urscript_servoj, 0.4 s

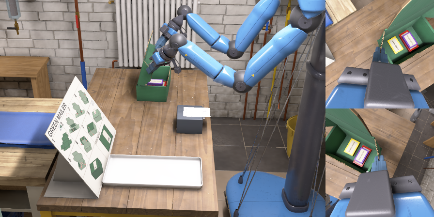R joints 19 21 107 23 -93 -43, 630 -310 178, 62 21 -76, 49 -86 16, 2. L joints -19 29 94 10 -83 -27, 666 -30 178, 54 -37 -75, -70 -70 -16, 2. Torso joints 721. Base. Camera 644 1732 1008, -2 -86 -51, -100 2 0
servoj([0.3291, 0.3634, 1.8757, 0.4088, -1.6308, -0.7510]) # right
rq_move(249) # right
servoj([-0.3392, 0.5023, 1.6443, 0.1662, -1.4484, -0.4663]) # left
rq_move(249) # left
set_torso([0.721])
set_base([0.000, 0.000, 0.0000])

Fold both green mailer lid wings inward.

servoj([0.1296, 0.2573, 2.0058, 0.0327, -1.5151, -0.0706]) # right
rq_move(251) # right
servoj([-0.5271, 0.4795, 1.6496, -0.2341, -1.4077, 0.2569]) # left
rq_move(254) # left
set_base([0.000, 0.000, -0.0003])
